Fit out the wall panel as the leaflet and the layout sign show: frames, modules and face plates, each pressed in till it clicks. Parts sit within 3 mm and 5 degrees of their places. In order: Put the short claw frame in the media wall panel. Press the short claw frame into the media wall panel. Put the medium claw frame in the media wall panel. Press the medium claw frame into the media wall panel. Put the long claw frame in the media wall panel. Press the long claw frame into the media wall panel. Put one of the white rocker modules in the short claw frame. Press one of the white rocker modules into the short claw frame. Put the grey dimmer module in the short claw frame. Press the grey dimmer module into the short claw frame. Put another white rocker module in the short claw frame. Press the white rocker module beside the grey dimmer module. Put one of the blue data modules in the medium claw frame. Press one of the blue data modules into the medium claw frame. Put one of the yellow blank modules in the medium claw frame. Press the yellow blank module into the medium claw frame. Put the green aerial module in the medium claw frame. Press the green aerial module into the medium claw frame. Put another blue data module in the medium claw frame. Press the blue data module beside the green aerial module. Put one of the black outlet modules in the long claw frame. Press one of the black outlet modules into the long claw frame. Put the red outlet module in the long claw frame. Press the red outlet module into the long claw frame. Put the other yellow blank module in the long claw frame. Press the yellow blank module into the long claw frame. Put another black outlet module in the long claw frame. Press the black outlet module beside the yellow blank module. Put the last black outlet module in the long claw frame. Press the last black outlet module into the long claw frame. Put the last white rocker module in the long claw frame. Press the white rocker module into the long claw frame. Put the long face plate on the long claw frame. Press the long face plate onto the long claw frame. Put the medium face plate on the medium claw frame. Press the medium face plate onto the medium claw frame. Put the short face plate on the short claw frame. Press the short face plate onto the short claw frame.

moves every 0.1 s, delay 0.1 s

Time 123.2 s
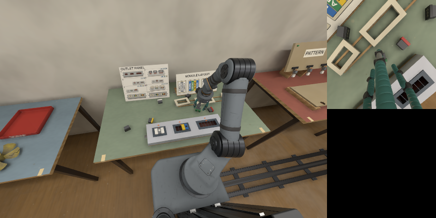C551 R577672394510597524599487512069e568556337

R501521505
R502524506
R502521505
R502512503500500499500
hold
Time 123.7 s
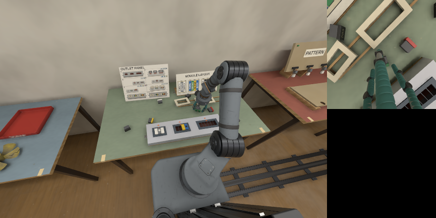C551 R578682396510597524599487511069e568562343

hold
R499500500500499500482
hold
R500500500
hold
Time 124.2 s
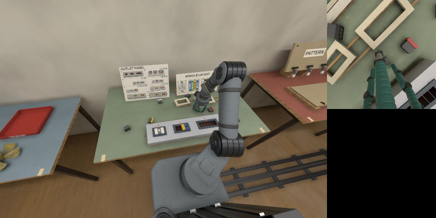C551 R578682396510597524598487512064e568563344

hold
hold
hold
hold
R500487500500502500500
R498472498500504500500
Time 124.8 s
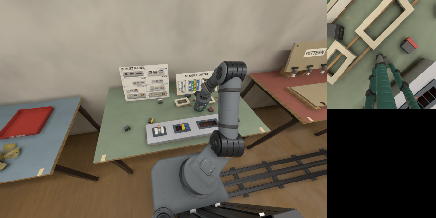C551 R578682396510597523598487512053e568563344

R490462490500508500500
R480460482500512500500
R469467474499515500500
R460479467499518500500
R457490464499520500500
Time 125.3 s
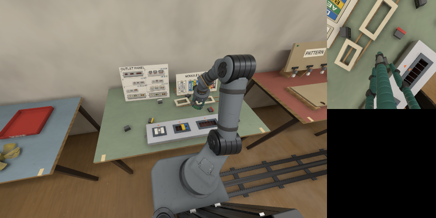C551 R567663387514597521599487491053e561551331

R457496463499520500500e476493484
R456499462499521501500
R457500462499521501500
R455501462499521500500
R454502462499521500500
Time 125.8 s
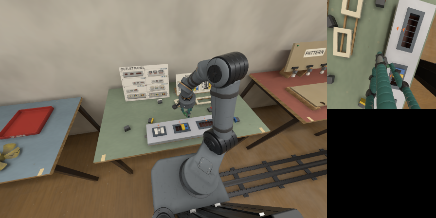C551 R543661367521597514588488454053e548546322

R455501461499520500500
R455501461500519500500
R456503462500517500500
R459507466499514500500
R472514477499510500500
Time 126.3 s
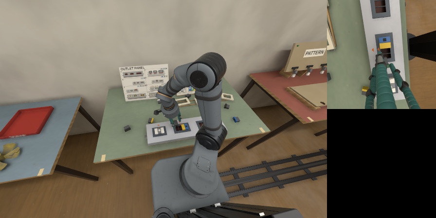C551 R519662347525596507567488427053e532545318

R485519488499506500500
R495513495499503501500
hold
hold
R500500500
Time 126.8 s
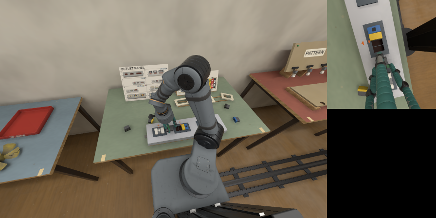C551 R513667342526597504561487422053e522548320

R500502500
R501507500
R502511500
R504508501
R507502502
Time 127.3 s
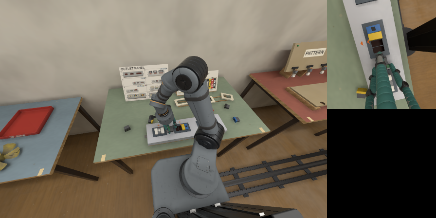C551 R514671342526597504561487422053e521549321

R509497502500500499500
R510492502500500497500
R514490502501500496500
R516492502501501496500
R517495503501501496500
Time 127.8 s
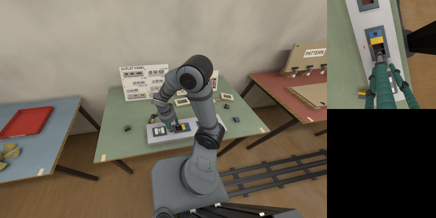C551 R518667343528596505561486422053e524548320

R518498503500500496500
R517502503500500496500
R514504502501500496500
R509504501
R504503500500500498500
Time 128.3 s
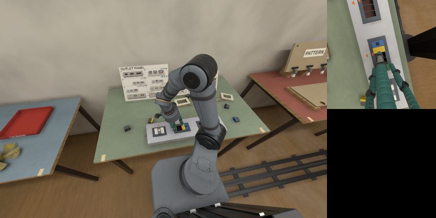C551 R525666344532595505560484422053e527547320

hold
hold
R511498502500500499493
R520494503
R523496504500500500500
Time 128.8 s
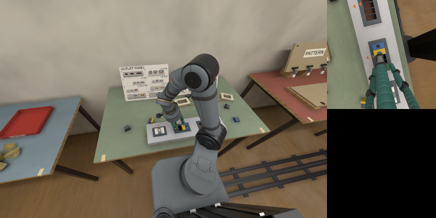C551 R528665344533594505560483422052e528547320

R521500503
R512502502
hold
hold
hold
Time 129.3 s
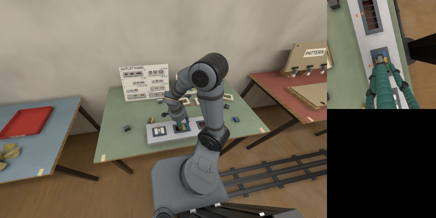C551 R535665345533594505560483421052e534546319

hold
R500500501500500499500
R499500501500499498500
R499502501500499498500
R499504500
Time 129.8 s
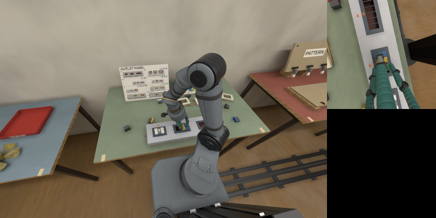C551 R535665346535594506560482422052e532546320

R500505500
R500505499e501504500
R499506499
R499506499
R499506500
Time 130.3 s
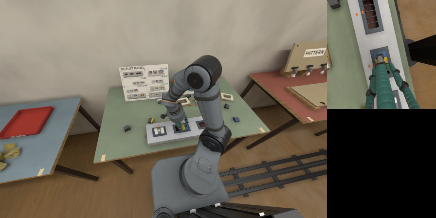C551 R534668346536593506560482422052e530549321

R499506501
R499505500
R499504500
hold
hold
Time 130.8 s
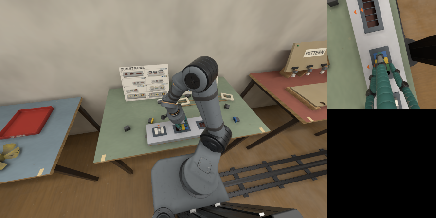C551 R535671346536593506560482422052e529550323

R499500500500500500510
R499500500500500500508
R499500500
hold
hold
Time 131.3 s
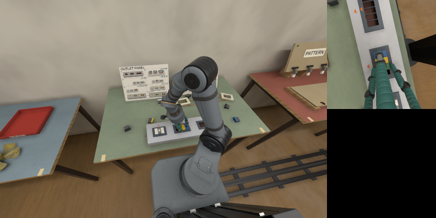C551 R534671346536593506560482422060e529550323

R500496500
R499491500500501500466
R499491500
hold
hold
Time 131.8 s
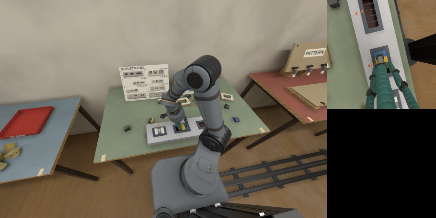C551 R534668346535593505559482421045e530549321

R500500500
hold
hold
R500503500
R500508500
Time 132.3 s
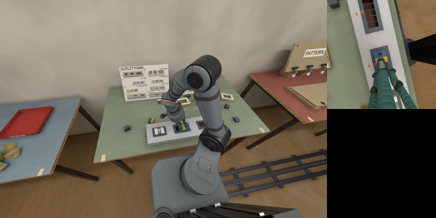C551 R534668346536593505559482421026e530548321

R501511500
R501511500
R502512500
hold
hold
